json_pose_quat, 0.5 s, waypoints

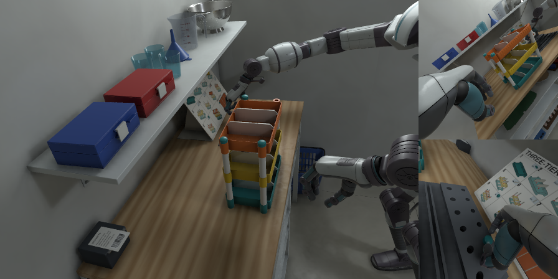R 770 -537 33, 0 -1 -100, 94 34 0, 17, tips 24 31 133, 26 84 135, 9 54 93. L 628 370 272, 22 -12 -97, -74 63 -25, 20, tips 22 -38 153, 34 -78 154, 9 -78 154. Base. Camera 870 963 883, 4 -83 -55, -99 3 -12
{"right": {"position": [0.770, -0.537, 0.033], "rotation": [0.001, 0.573, 0.819, -0.004], "gripper": 0.017, "thumb": [0.024, 0.031, 0.133], "index": [0.026, 0.084, 0.135], "middle": [0.009, 0.054, 0.093]}, "left": {"position": [0.628, 0.370, 0.272], "rotation": [0.077, -0.417, 0.900, -0.102], "gripper": 0.020, "thumb": [0.022, -0.038, 0.153], "index": [0.034, -0.078, 0.154], "middle": [0.009, -0.078, 0.154]}, "base": [0.000, 0.000, 0.000]}

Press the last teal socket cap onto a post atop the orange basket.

{"right": {"position": [0.770, -0.536, 0.027], "rotation": [0.002, 0.573, 0.819, -0.004], "gripper": 0.007, "thumb": [0.024, 0.037, 0.133], "index": [0.026, 0.073, 0.135]}, "left": {"position": [0.629, 0.370, 0.272], "gripper": 0.021}}
